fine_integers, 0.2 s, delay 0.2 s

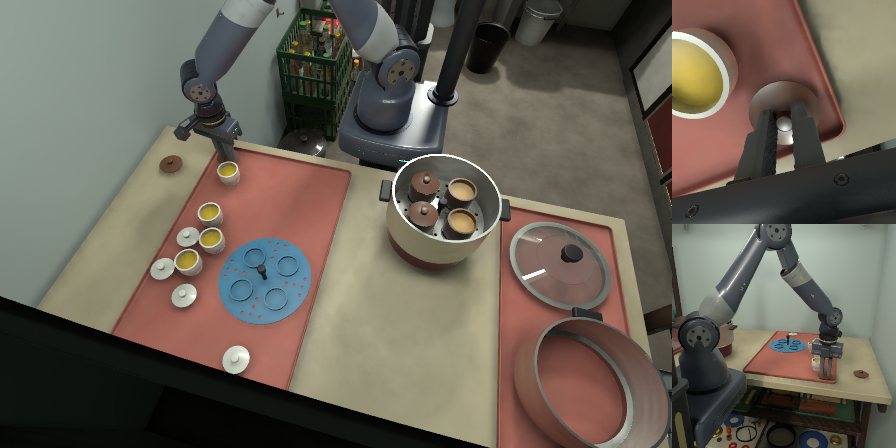R 285 -378 29, -1 0 -100, -15 -99 0, 15. Base. Camera 835 60 738, -50 -12 -86, -25 97 1
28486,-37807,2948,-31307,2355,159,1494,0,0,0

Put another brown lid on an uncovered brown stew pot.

28449,-37793,4284,-31328,2354,136,0,-8,5,1
